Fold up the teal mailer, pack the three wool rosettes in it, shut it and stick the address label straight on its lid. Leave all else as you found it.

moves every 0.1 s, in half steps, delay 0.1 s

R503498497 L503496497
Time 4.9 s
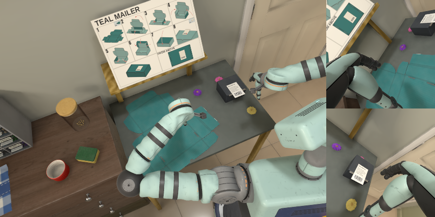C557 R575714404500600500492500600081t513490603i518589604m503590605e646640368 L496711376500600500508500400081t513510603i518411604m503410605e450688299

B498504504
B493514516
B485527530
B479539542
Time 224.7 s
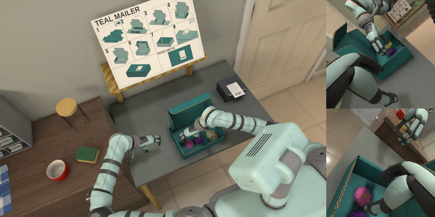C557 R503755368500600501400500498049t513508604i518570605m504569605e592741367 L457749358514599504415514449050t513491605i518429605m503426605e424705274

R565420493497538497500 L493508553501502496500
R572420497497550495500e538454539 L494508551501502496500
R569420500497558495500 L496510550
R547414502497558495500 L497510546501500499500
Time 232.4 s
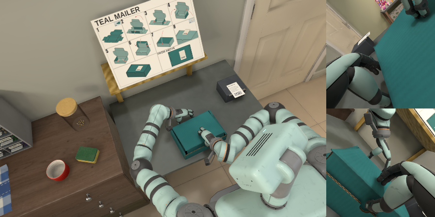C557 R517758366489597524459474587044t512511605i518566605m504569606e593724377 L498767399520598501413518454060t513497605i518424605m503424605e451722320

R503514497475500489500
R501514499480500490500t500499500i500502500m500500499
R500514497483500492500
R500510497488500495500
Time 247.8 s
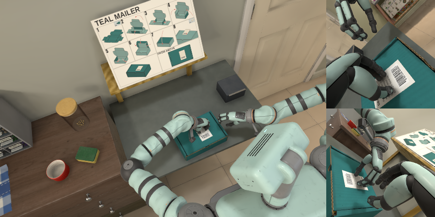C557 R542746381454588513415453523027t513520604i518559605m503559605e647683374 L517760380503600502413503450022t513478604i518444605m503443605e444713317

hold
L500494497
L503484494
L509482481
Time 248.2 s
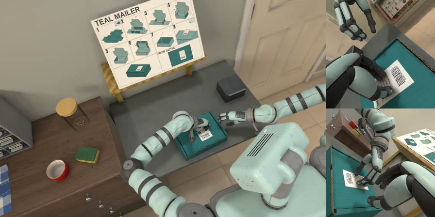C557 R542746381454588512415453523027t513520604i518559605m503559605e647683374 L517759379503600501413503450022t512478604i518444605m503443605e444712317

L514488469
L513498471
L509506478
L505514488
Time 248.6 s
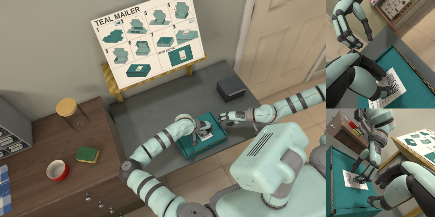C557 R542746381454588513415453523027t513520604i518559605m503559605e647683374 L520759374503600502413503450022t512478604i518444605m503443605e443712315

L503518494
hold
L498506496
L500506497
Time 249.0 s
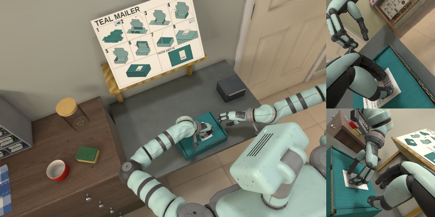C557 R542746381454588513415453523027t513520604i518559605m503559605e647683374 L520761373503600502413503450021t512477604i518444605m503443605e443713315

hold
Lt502501501
hold
R500496500t500497500i500504500m500504500 L500504497t502504501i500497500m500497500
R502496504498496496500t500491500i500509500m500509500 L500494497t502511500i500491500m500492500
R502494510500492492500t500486500i500514500m500514500 L497482497t503519500i500486500m500487500
R503488521499488489500t500483500i500517500m501516500 L485470502501498499500t501521499i500483500m500484500
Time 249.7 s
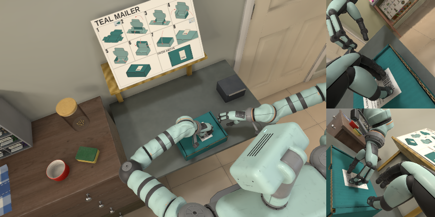C557 R542746382456589511413455521038t513515604i518565605m503565606e646681374 L520760373502600501413503450033t513484605i518438606m503438605e442712315

R503486527498484485500t500486500i500513500m501513500 L468462506501494499500t499516500i500484500m500484500
R503486530497482479500 L434456514503490497500
R503484532497482479500i500503500 L402454523504488496500t499503500
R503484532499484480500 L387458528503486494500
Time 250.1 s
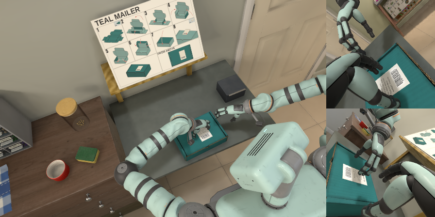C557 R543744388467594505406466511069t513499604i518580605m504580606e639669374 L509752376504600503416505445070t513502605i518420606m503420605e436707308

R504488528498484482500 L388462526501484496500
R503490521499488486500 L408470522501486499500
R504492514501492490500 L434478516503490500500
R503494505 L466486508
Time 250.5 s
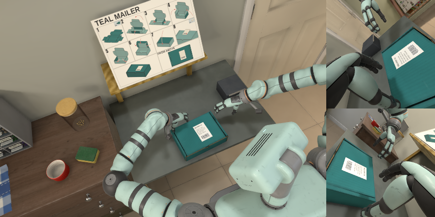C557 R544742394478598501402478501070t513498604i518581605m504580606e632661374 L487744382507600505423509437070t513502605i518420606m503419605e432703301

L492494500500498500500
hold
hold
R501498499
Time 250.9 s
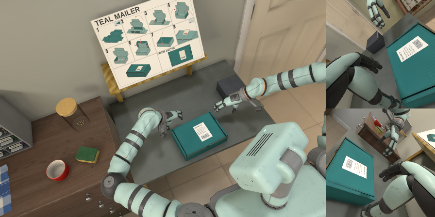C557 R544741394479598500402479500070t513498604i518581605m504580606e632661374 L484744383507600506424509436070t513502605i518420606m503419605e431703301

hold
hold
hold
hold
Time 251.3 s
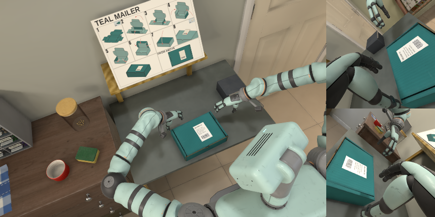C557 R544741394479598500402479500070t513498604i518581605m504580606e632661374 L484744383507600506424509436070t513502605i518420606m503419605e431703301

hold
hold
hold
hold
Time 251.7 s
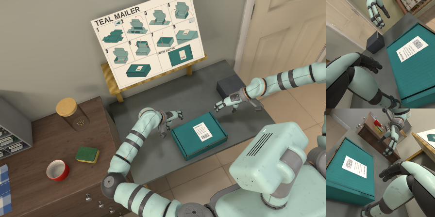C557 R544741394479598500402479500070t513498604i518581605m504580606e632661374 L484744383507600506424509436070t513502605i518420606m503419605e431703301

done
